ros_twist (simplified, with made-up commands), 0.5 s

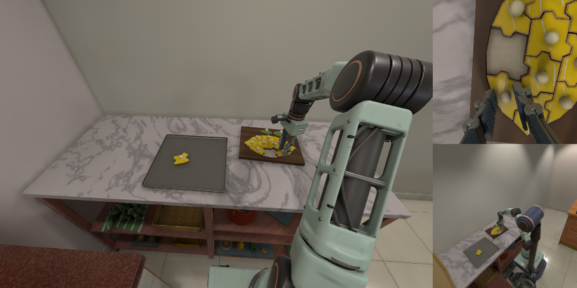R 575 -145 49, 0 -1 -100, 96 28 0, 27. Base. Camera 3 140 582, 74 5 -67, 6 -100 0

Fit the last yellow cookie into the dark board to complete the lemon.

twist: {linear: {x: -0.001, y: 0.004, z: 0.039}, angular: {x: 0.00, y: 0.00, z: 0.00}}
gripper: {position: 0.027}
cmd_vel: {linear: {x: 0.000, y: 0.000}, angular: {z: 0.000}}
